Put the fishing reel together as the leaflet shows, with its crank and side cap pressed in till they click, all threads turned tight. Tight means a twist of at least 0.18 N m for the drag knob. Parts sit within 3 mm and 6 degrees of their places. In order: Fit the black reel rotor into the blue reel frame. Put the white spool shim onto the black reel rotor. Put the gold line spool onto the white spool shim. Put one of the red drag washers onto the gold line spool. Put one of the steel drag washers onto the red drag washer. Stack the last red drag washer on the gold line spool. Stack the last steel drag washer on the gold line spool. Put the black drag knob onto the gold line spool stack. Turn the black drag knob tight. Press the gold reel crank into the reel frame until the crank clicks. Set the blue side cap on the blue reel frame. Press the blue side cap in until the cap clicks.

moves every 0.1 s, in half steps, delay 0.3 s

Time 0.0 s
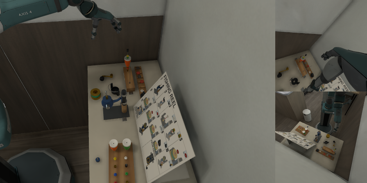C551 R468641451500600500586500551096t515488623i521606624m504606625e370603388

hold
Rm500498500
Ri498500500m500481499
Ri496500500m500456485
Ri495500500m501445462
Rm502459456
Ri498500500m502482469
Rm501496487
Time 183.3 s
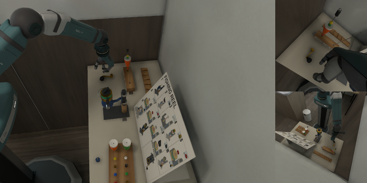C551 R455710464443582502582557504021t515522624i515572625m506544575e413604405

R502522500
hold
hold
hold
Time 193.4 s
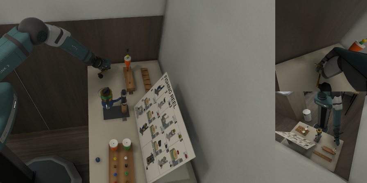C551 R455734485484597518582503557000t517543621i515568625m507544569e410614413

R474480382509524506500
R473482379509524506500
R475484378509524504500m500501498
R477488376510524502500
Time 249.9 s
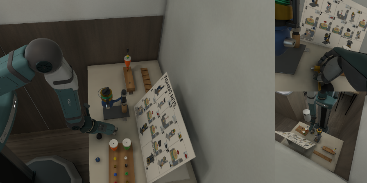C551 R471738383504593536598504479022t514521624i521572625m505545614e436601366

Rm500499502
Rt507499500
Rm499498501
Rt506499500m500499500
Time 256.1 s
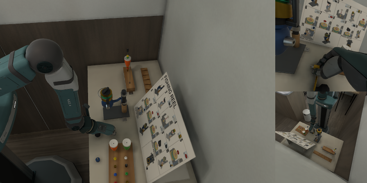C551 R470739383504593536598505478010t524531625i521561627m505550622e436602366

hold
hold
hold
Rt500497501
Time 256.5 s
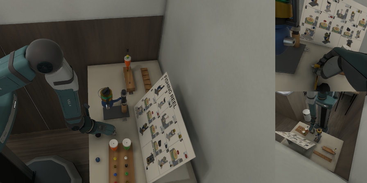C551 R470739383504593536598505478008t524534624i521563627m505550622e436602366

Rt500495501
Rt500495500
Rt500499499
Rt500504498
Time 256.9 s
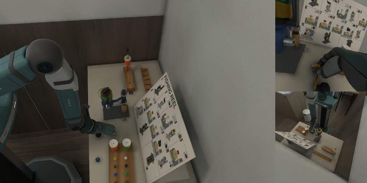C551 R470739383504593536598505478008t524534625i521564627m505550622e436602366

Rt500509497
Rt500507500i500493498
Rt500510500i499485494
Rt500513499
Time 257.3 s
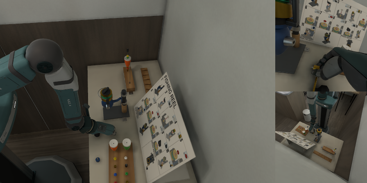C551 R470739383504593536598505478011t524529625i521559626m505550622e436602366

Rt500517497
Rt500521495
Rt500523492
Rt499523490
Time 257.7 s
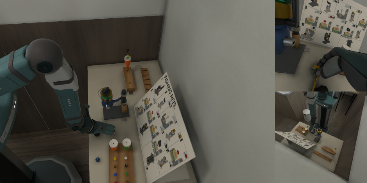C551 R470738383504593536598505478010t524529626i521557626m505550622e436601366

hold
hold
hold
hold
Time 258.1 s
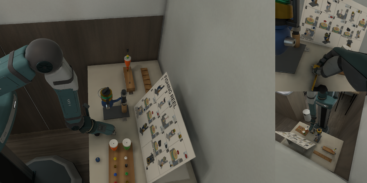C551 R470739383504593536598505478007t525533625i521560626m505550622e436601366

R500486500
R500472500
R500456502498498500500
R501442508496494499500
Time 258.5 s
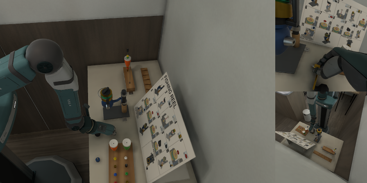C551 R470739383504593536598505478007t524534624i521561626m505550622e436602366

R503428519494488499500
R503426529492484501500
R502442537494482501500
R499464538496486499500
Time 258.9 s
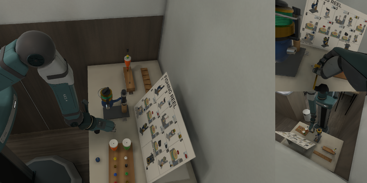C551 R470730383503594535598504480007t524534624i521561626m505551622e431593365

R498484536498488500500
R497494530500492500500
R496500520
hold
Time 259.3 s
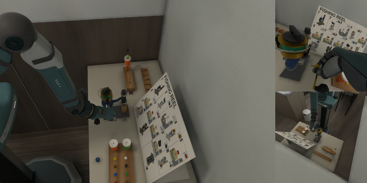C551 R471717390500595531600503492007t524534624i521561626m505551622e422582366

hold
hold
R500500500500498502500
R500498502498498502500
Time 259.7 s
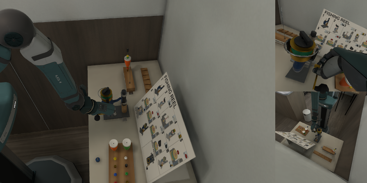C551 R470717394499595531600503495007t524534624i521561626m505551622e422582368

R500498502497498504500
R500498502497498504500
R502498502497498504500
R502498502497498504500
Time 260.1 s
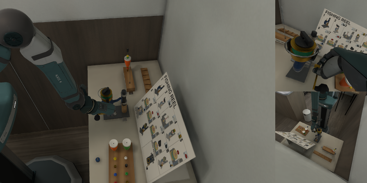C551 R470717395498595530600504496007t524534624i521561626m505551622e421581369

R499498504497498504500
R499498504497498504500
R502498502497498504500
R502498502498498502500
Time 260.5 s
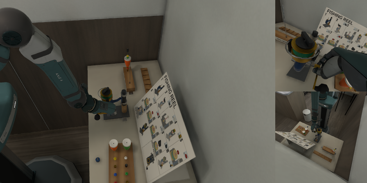C551 R470716395494596528600507498007t524534624i521561626m505551622e421581369

R499498504498498502500
R499500504
R501500504
R499500504500500500500
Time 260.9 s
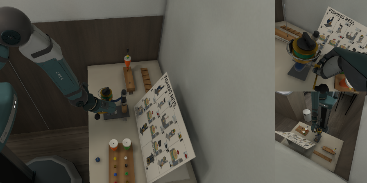C551 R470716396492596526600509499007t524534624i521561626m505551622e420580369

R499500504
R499500504500498500500
hold
R500500502
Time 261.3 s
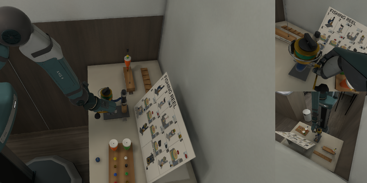C551 R470716396491596526600509500007t524534624i521561626m505551622e420580369

R500500502
hold
hold
hold
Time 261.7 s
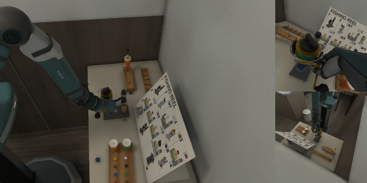C551 R470716397491596526600509501007t524534624i521561626m505551622e420580370

hold
R498502500
hold
R500502500
R500502502
R500504502
hold
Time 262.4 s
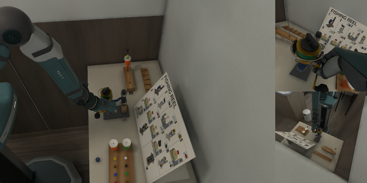C551 R470716397491596526600509501007t524534624i521561626m505551622e420581370

R500502500
R500502502
R500502502500498500500
R500502502
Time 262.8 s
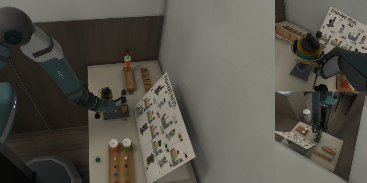C551 R470717398491596526600509501007t524535624i521562626m505551622e420581370

hold
R502500502
hold
hold
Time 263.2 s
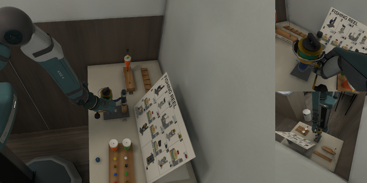C551 R469717398491596526600509501006t524535624i521562626m505551622e420581370

R500500500
hold
hold
hold
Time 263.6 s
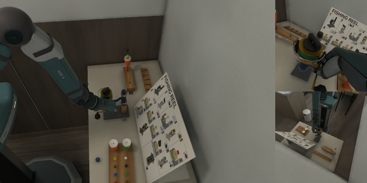C551 R470717399491596526600509501006t523535624i521562626m505551622e420581371

hold
hold
R500500500500500502500
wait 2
R502500500
R502500500498498502500
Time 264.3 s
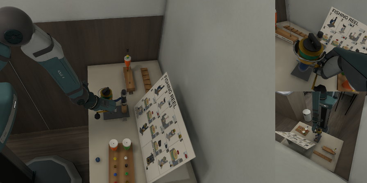C551 R469717399490596526600510501006t523535624i521562627m505551622e420581371

hold
hold
hold
hold
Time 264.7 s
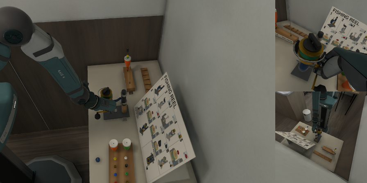C551 R470717399490596525599510502006t523535624i521562627m505551622e420581371

R500500500500500502500
hold
hold
R502500502500500502500
hold
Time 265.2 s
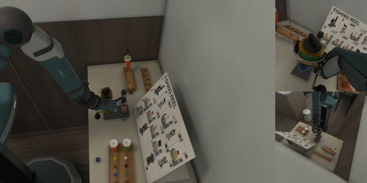C551 R470717399489596525599511502006t523535624i521562627m505551622e420581371

hold
R500500500
hold
R500500500500500502500
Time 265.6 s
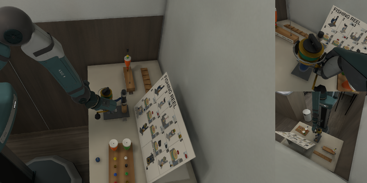C551 R470717399488596524599512502006t523535624i521562627m505551622e420581371

hold
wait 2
R502500500500500502500
R502500502
hold
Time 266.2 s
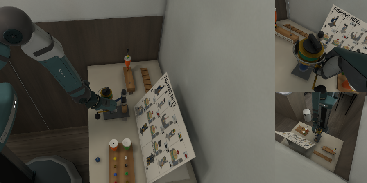C551 R470717399487596524599513502006t523535624i521562627m505551622e420581371

R499500504
R499500506
R501500508t503498501m500499500
R500500512t505496502
R498500514t507496502m500499500
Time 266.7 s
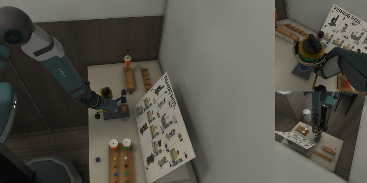C551 R470717399486596524599514502006t522535624i521562627m505551622e420581371

R497500516t507499500
R495498517502500500500t503503499m500502501
R495498517t498505498m500503502
R497498518500498498500
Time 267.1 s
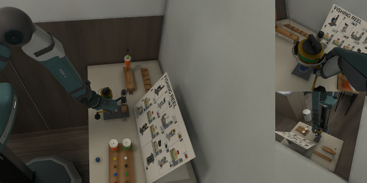C551 R470717399486596524599514502009t525531625i521560626m504549621e420581371

hold
hold
R496500511500500502500t495505499m501502500
R496500509t492507499m501503501
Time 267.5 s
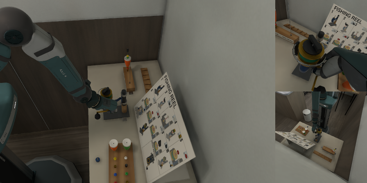C551 R470717399486596525599514502008t527531625i521560626m504549622e420581371

R497498508500500502500t491509498m502504501
R497498504499500504500t493510498m501504502
R498500502497500504500t498511497m501504502
R498500498t501513496m499503502
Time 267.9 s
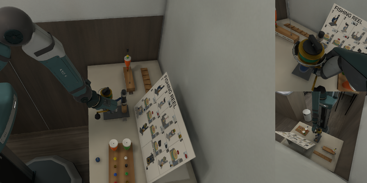C551 R470717399485596524599515502008t523532625i521560626m505549621e420581371

R498500498500500502500
Rt504502499m499497499
Rt506503498
Rt508505498m500497499
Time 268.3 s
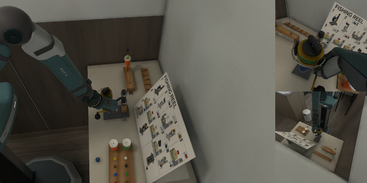C551 R470717399483596523599517501009t521532625i521560626m505552622e420581371

Rt508509497
Rt506512497
Rt503515496
hold
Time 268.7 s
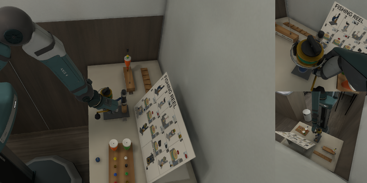C551 R470717399483596523599517501009t525530625i521559626m504550622e420581371

R499500496
R499500494498500500500t496503500
R499500492t493504499
Rt491507498
Rt491510497
Rt494513496
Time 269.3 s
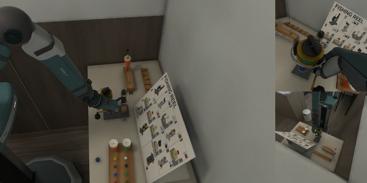C551 R470717399483596522599517501008t527531625i521559626m504550622e420581370

Rt496515495
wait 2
R499500494t507486500i500514500
Rt511478498i499514499
Rt514479497i499514499
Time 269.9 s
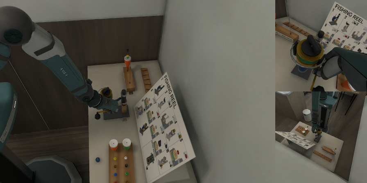C551 R470717399483596522599517501008t522532625i521559626m504550622e420581370

R500500500500500500500t502490499
R500500502t494505501i501500500
Rt491510502i501497501
Rt494509502
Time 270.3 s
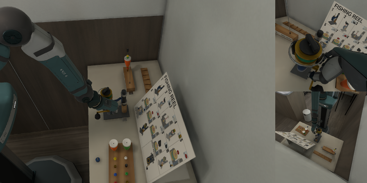C551 R470717398483596522599517501034t534512623i520573625m504550622e420581370

hold
Rt498503500i500499500
hold
hold
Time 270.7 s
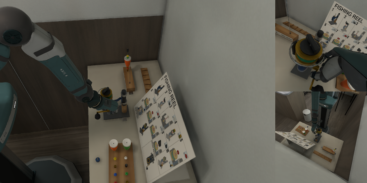C551 R470717398483596522599517501026t526520625i521571626m504550622e420581370

R500484498
R501470496
R500468488500502500500
R502474480500504500500
R502484486
